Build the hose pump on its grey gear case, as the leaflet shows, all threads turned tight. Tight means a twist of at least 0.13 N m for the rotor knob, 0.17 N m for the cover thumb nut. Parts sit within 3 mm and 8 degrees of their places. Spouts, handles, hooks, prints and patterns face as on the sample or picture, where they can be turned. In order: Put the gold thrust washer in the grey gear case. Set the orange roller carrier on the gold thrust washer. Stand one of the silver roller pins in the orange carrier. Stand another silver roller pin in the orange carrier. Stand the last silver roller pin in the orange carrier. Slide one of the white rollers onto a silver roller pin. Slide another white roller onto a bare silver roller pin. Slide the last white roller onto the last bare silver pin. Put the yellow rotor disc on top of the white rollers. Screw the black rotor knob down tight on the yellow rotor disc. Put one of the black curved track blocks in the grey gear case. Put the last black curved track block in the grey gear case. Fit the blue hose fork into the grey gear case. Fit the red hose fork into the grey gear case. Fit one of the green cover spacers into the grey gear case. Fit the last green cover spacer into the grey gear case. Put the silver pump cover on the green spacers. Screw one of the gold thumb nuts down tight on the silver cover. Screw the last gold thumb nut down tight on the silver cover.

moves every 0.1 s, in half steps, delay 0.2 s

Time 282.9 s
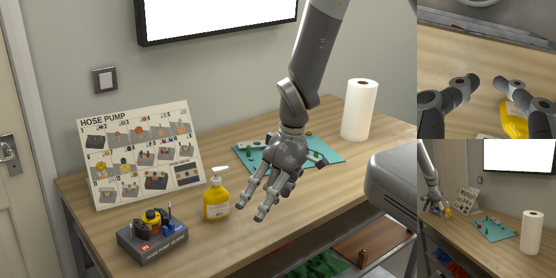C528 R546651462494600505428499430018t500478676i530625657m500519678r470622659e569490427

R531504599499500496500
R521504602499500496500
R516502604499500496500
R514502604
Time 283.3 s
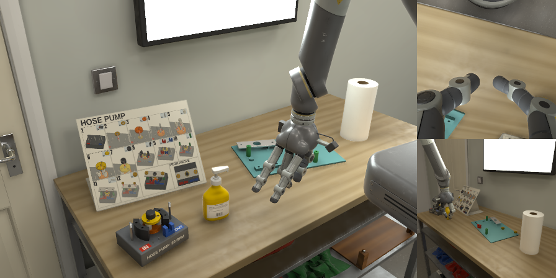C528 R556652482496600502429499430018t500478676i530625657m500519678r470622659e570493440

R512504605499500498500e488534549
R511506603499500498500e486538547
R511508601499498498500e491540552
R512510598e494542553
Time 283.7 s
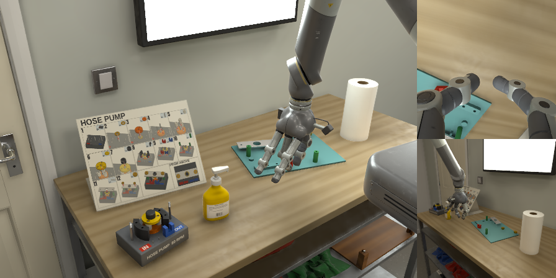C528 R560652505498600501429499429018t500478676i530625657m500519678r470622659e568500452

R511514586500500500500
R509518570
R505522548502500499500
R505524532
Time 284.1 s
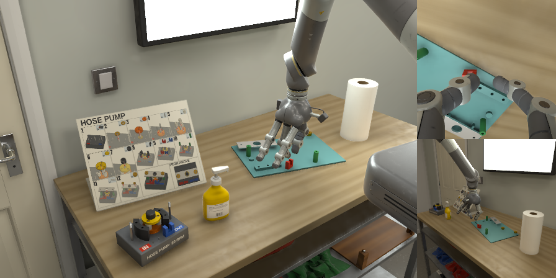C528 R563655526499600500430499429018t500478676i530625657m500519678r470622659e567509464

R502516514
R501504504500500500500
hold
hold
